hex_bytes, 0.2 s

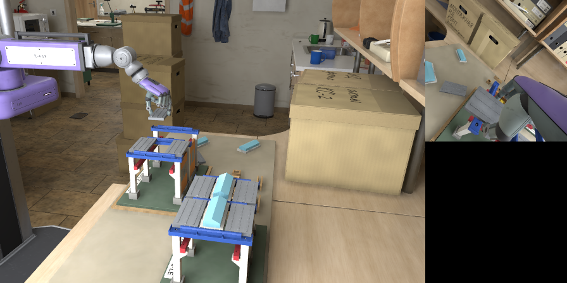R -181 423 1293, 3 100 0, 99 -3 -16, 28, tips 15 12 123, 15 77 123, 7 33 70, -8 28 65, -17 31 56. Base. Camera 673, 1 38 92, 100 -2 0

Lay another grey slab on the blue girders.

6487F587280281183ADC5800800800800800800800800800800800800800800800800800800
